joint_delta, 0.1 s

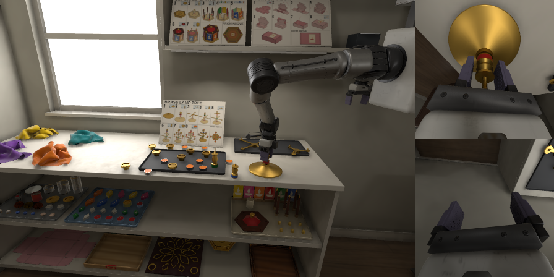R joints 75 40 -82 116 79 -94 75, 453 -149 306, 0 0 -100, 1 100 0, 94. L joints 67 80 -119 112 60 -45 -92, 292 460 77, 0 -1 -100, 69 -73 1, 41. Torso joints 580. Base. Camera -707 966 570, 92 -19 -35, -19 -98 1

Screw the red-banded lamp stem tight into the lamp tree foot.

R499500499499498501500500 L502498495498503501799500 T502 B500500500
